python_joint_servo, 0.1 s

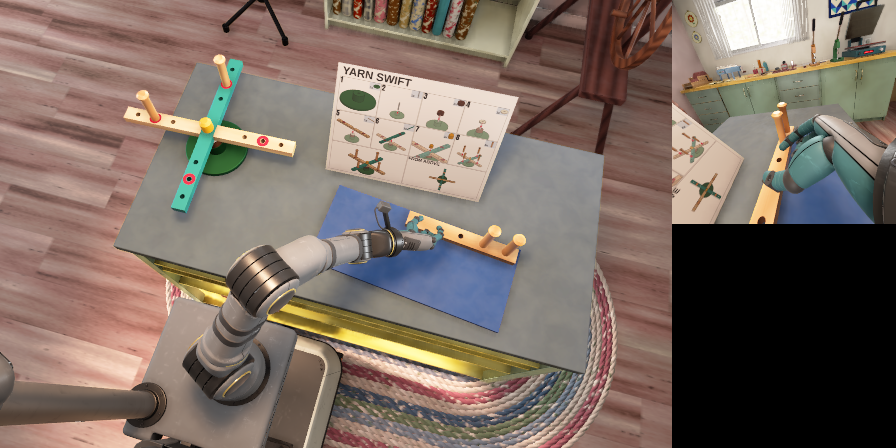R joints 31 27 -2 120 42 -34 43, 484 -330 136, 80 -22 -57, -26 -97 0, 21, tips 13 16 104, 13 63 105, 6 36 62. Torso joints 491. Base. Camera 44 -230 1184, 34 10 -94, 27 -96 0
arm.servo_j([0.534, 0.463, -0.028, 2.088, 0.737, -0.597, 0.754])
arm.gripper.move(0.021)
arm.move_thumb(0.013, 0.016, 0.104)
arm.move_index(0.013, 0.063, 0.105)
arm.move_middle(0.006, 0.036, 0.062)
torso.move(0.491)
base.move(0.000, 0.000, 0.000)

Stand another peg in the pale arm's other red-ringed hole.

arm.servo_j([0.657, 0.569, -0.064, 1.927, 0.613, -0.506, 0.811])
arm.move_middle(0.006, 0.037, 0.062)
